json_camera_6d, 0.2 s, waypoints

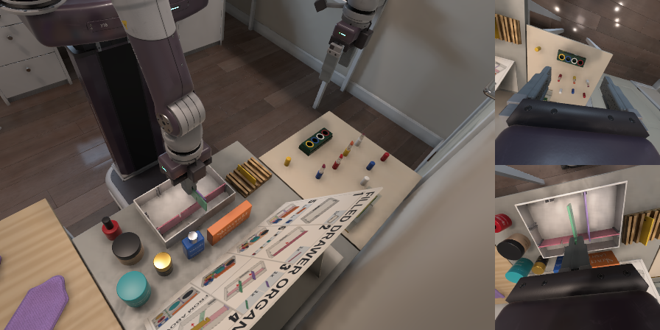R -133 48 640, -10 60 79, 72 -50 47, 2. L 229 -252 732, -11 60 79, 64 -56 52, 94. Base. Camera 645, 12 -60 -79
{"right": {"position": [-0.133, 0.048, 0.640], "rotation": [-0.681, -0.622, 0.385, 0.725, -0.500, 0.474], "gripper": 0.002}, "left": {"position": [0.229, -0.252, 0.732], "rotation": [-0.757, -0.567, 0.325, 0.644, -0.561, 0.521], "gripper": 0.094}, "base": [0.000, 0.000, 0.000]}

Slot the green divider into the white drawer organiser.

{"right": {"position": [-0.167, 0.064, 0.632], "rotation": [-0.675, -0.628, 0.387, 0.729, -0.490, 0.478], "gripper": 0.000}, "left": {"position": [0.229, -0.252, 0.732], "rotation": [-0.757, -0.567, 0.325, 0.644, -0.561, 0.521], "gripper": 0.094}, "base": [0.000, 0.000, 0.000]}
